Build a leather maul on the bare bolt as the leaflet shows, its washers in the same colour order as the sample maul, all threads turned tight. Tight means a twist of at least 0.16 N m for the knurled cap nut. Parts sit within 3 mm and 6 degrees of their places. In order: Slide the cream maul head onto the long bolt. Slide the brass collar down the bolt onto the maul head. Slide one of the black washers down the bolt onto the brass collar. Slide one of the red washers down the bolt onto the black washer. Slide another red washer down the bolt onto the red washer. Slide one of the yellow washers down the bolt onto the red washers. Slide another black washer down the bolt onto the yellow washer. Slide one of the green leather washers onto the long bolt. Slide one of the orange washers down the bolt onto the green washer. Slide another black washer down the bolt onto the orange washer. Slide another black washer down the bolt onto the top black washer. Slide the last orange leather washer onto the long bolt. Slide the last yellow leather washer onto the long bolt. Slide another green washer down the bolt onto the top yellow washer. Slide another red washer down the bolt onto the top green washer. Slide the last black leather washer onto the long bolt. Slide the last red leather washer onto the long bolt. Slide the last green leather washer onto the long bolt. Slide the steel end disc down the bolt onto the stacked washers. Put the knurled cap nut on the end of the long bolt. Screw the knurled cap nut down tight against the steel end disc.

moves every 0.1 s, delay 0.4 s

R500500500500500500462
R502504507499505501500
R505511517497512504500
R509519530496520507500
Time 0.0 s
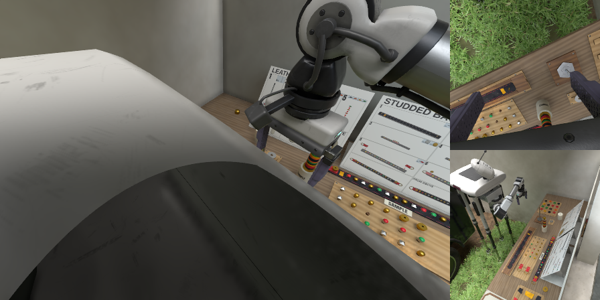C546 R530570306500600500436500577110e595539249 E550546

R511525540495527509500
R513527546496531510500e505517518
R513528548497532511500e508527521
R513529550499532512500
R513529551500532512500
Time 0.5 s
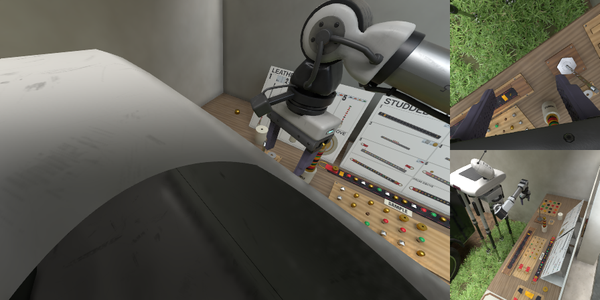C546 R533577318491599496459500591072e595541253 E550546

R513528551502532511500
R512528551503532511500
R512528553505532511500
R511527554506532511500
R509527555507533511500
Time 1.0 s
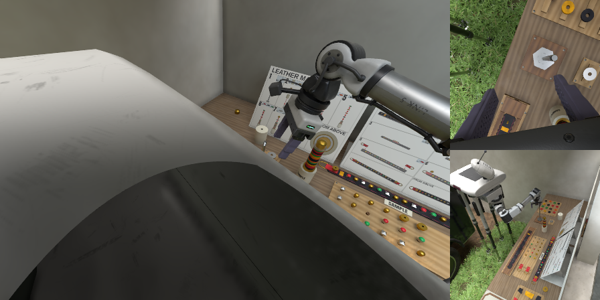C546 R540592344469595504516501599072e598552261 E550546

R508527555508533510500
R505527555510532508500
R502526556511532507500
R498526555511532506500
R495525554511531505500
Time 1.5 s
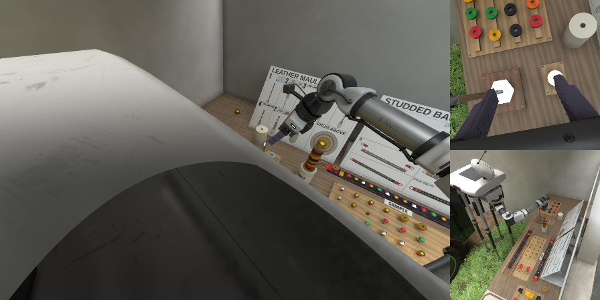C546 R545607372462586534568501574072e599562267 E550546

R492520545510526504500
R492514534509520502500
R495508521506512501500
hold
hold
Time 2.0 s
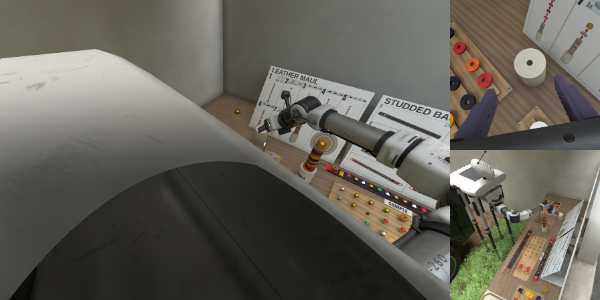C546 R544622401483573566597500524072e593560281 E550546

R499499500
hold
R499506504
R499516510
R499523513
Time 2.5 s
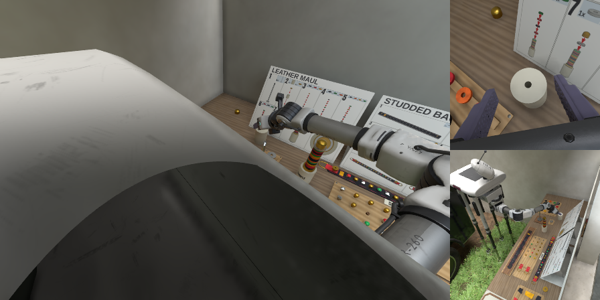C546 R543623405488571570598500517072e590560286 E550546

R499524511
R500520506
R500514501500501500474
R500507500
R500503501
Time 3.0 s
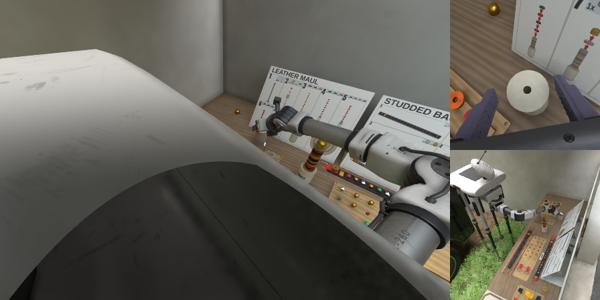C546 R543631409488571569598500517072e589566290 E550546

hold
hold
hold
hold
R499487500
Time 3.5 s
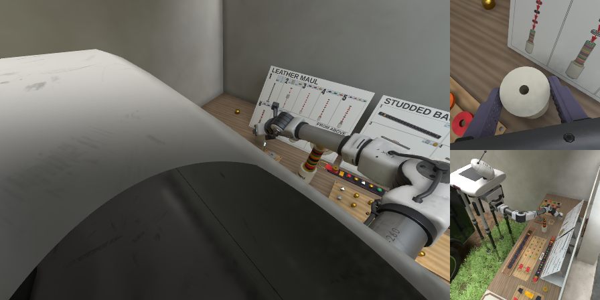C546 R543635410488571570599500517055e589569291 E550546

R498474499e499480496
R490463494
R479462487500502500500
R468467480500503500500
R460473476500504500500
R457476474500504500500
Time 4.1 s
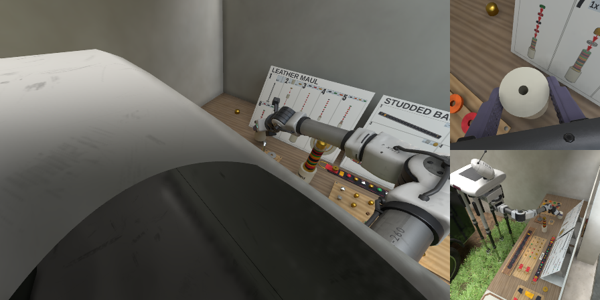C546 R541626409488571570599500517055e588563290 E550546

R455477474500504500500e492489506
R455478474500504500500e492496509
R455478474500504500500e489494512
R456478473500504500500e488501516
R455477473500504500500e485498518
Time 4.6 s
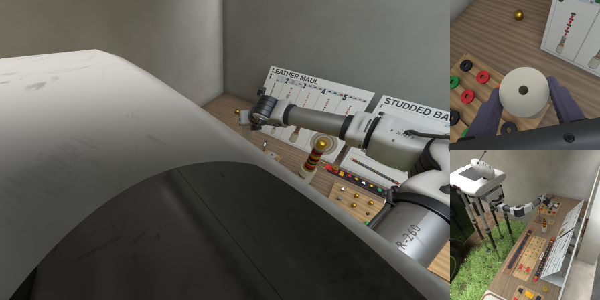C546 R521611397493571570600500510055e585553290 E550546

R455478474500504500500e481499522
R455477474500504500500e477500525
R456478474500504500500
R456478474500503500500e469494525
R455477473500504500500e465497527
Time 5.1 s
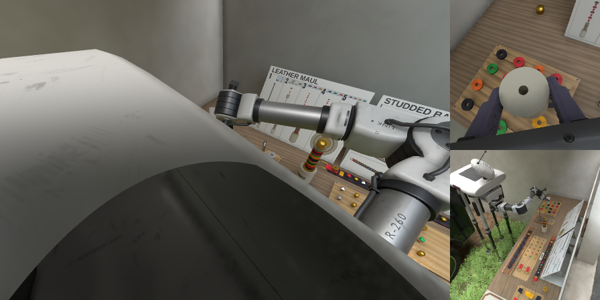C546 R497600382499571571600500502055e578551299 E550546

R455478473500504500500e461492525
R456478474500504499500
R459478475500504500500
R466483479500503500500
R476488486500502500500
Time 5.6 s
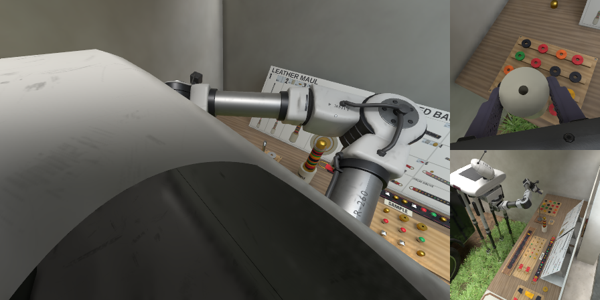C546 R471587366504571571600500494055e561549312 E550546

R488494493
R496497498
R500499500
hold
hold
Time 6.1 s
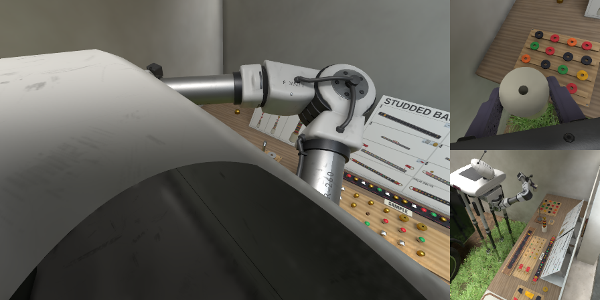C546 R458580358507571570599500490055e545541317 E550546

B502497500
B505492499
B508485498
B511479498
B514474498
B517469497
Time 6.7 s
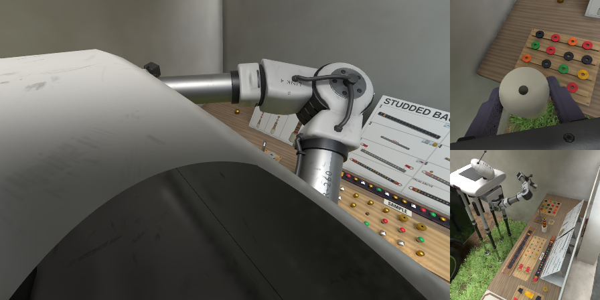C546 R458580358507571570600500490055e545541317 E550546

B519465497
B521462497
B522460496
B523458496
B523457496
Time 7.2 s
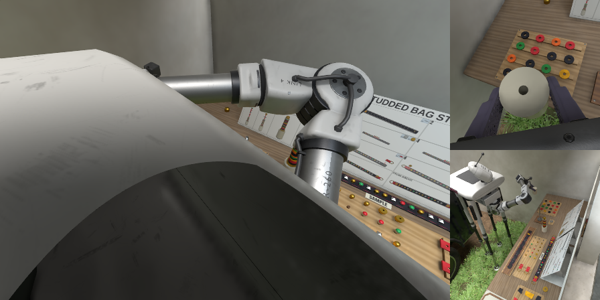C546 R458580359507571570600500490055e542541318 E550546

B523457496
B522459496
B522461496
B520464496
B518467497
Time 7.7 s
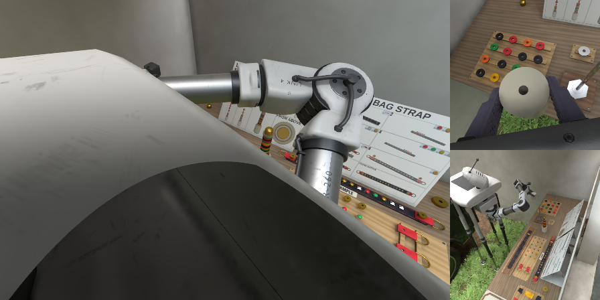C546 R458580359507571570600500490055e545541317 E550546

B515472498
B512477498
B509483498
B506489499
B503495500
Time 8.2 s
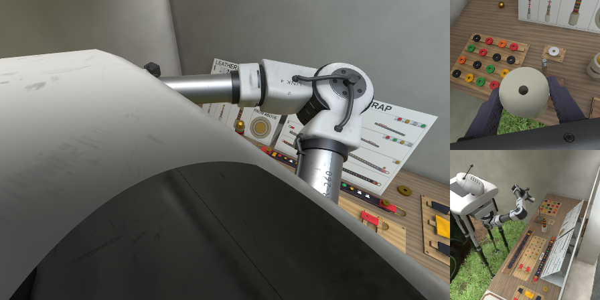C546 R458580359507571570600500490055e544541317 E550546

hold
hold
hold
hold
hold
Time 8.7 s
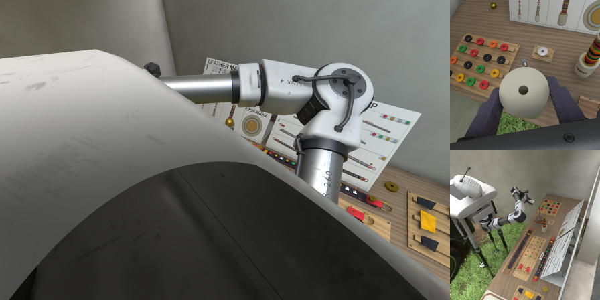C546 R458580359507571570600500490055e545541317 E550546

R499500500
hold
R499499500
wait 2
R502500516e501509504
R504500533e502521509
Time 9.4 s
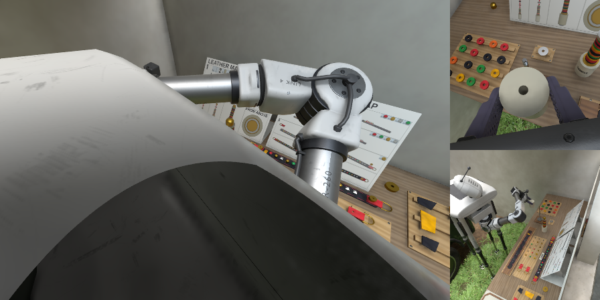C546 R458580359507571570600500490055e544541317 E550546

R505501541e501521509
R504501538e500514506
R503499529
R502500518
R501501509
R500503503
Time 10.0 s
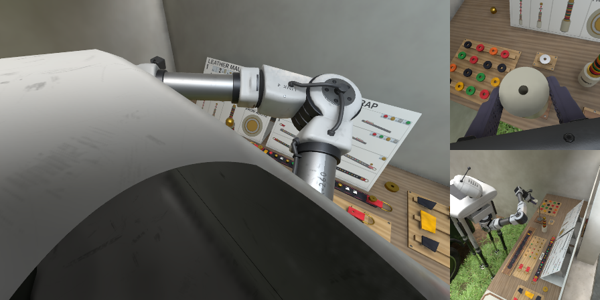C546 R459580372507571570599500490055e544548320 E550546

R500505500
R500506499
R500507499
R500506499
R500504500
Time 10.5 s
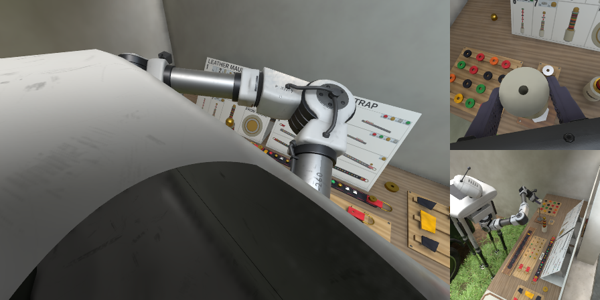C546 R460581379507571570600500490055e544550321 E550546

hold
hold
hold
R500510499
R500523499
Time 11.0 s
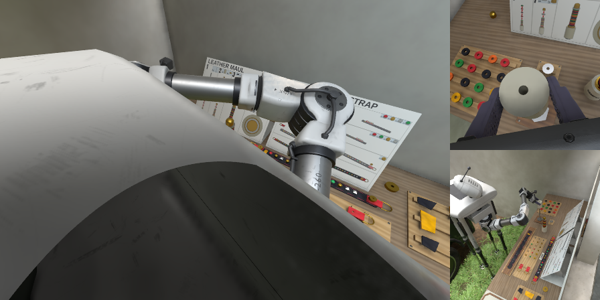C546 R460585379507571570600500490055e545551321 E550546

R500538500
R500547500
R500553499
R500554499
R500552499
